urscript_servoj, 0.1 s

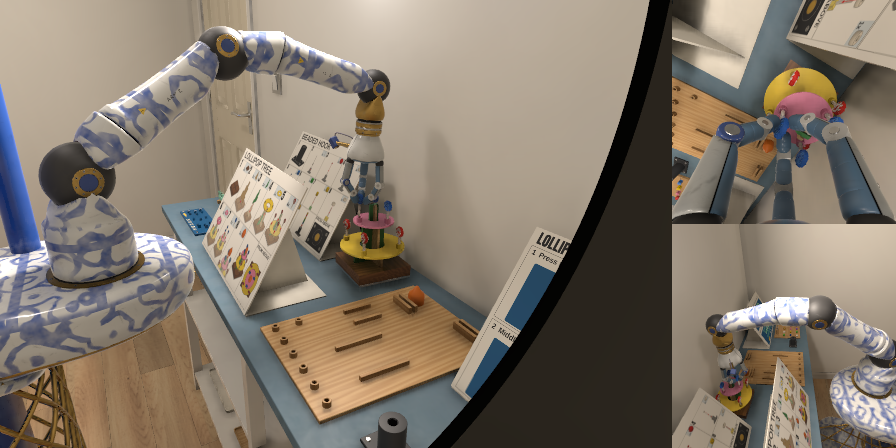R joints -15 51 -25 62 21 76 -6, 630 32 1001, -8 2 -100, 100 -4 -9, 12, tips 0 -14 147, 12 7 146, -13 7 146. Torso joints 573. Base. Camera 90 -862 1345, 44 82 -37, 88 -47 0
servoj([-0.2671, 0.8836, -0.4390, 1.0793, 0.3607, 1.3341, -0.1039])
rq_move(233)
set_thumb([0.000, -0.014, 0.147])
set_index([0.012, 0.007, 0.146])
set_middle([-0.013, 0.007, 0.146])
set_torso([0.573])
set_base([0.000, 0.000, 0.0000])

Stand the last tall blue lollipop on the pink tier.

servoj([-0.2673, 0.8870, -0.4374, 1.0851, 0.3618, 1.3246, -0.1040])
rq_move(255)
set_thumb([0.000, -0.009, 0.144])
set_index([0.008, 0.004, 0.144])
set_middle([-0.008, 0.003, 0.144])
set_base([0.000, 0.000, -0.0001])
